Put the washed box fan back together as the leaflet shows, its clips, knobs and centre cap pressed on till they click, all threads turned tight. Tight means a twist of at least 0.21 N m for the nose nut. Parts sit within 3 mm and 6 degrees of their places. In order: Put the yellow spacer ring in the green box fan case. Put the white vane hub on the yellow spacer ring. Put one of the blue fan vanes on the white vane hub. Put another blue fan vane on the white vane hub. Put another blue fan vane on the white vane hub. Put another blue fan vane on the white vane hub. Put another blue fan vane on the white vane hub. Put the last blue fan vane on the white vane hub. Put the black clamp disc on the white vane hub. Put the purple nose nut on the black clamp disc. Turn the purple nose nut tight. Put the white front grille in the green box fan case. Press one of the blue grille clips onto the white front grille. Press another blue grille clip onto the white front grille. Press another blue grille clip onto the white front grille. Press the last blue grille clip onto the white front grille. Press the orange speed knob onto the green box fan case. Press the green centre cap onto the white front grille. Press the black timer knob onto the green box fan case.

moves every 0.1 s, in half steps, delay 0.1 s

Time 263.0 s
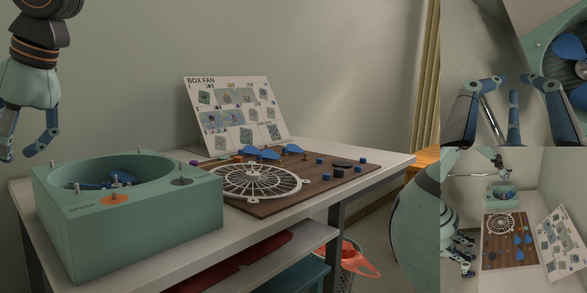C513 R414528368457590512585544472026t500479646i518510647m482511647e512421352

hold
hold
hold
hold
hold
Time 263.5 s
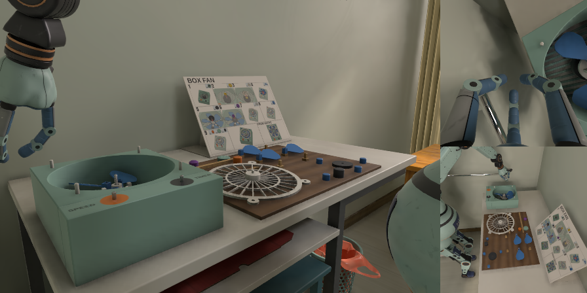C513 R414527367457590512585545472026t500479646i518510647m482511647e511421352

hold
hold
R519500518496510497500
R542502538491522494500
R567502558487534494500
